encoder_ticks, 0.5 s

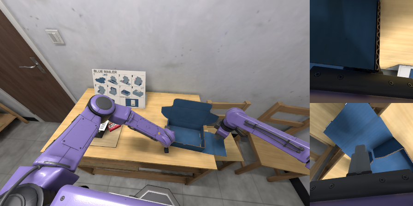R joints 79 65 83 104 -73 -88 11, 478 -308 99, 1 0 -100, -83 56 0, 0. L joints 87 7 52 95 -122 -71 133, 506 -9 29, 61 -2 -80, 5 100 1, 14. Torso joints 800. Base. Head 9 48. Camera 124 12 734, 66 10 -74, 16 -99 0
2944,2783,2988,3227,1213,1048,2168,0,3037,2130,2641,3126,660,1242,3561,14,800,0,0,2048,2150,2595

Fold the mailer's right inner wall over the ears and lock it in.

2924,2846,2960,3141,1208,1123,2423,0,3022,2121,2633,3105,646,1242,3569,13,799,0,0,2048,2150,2595
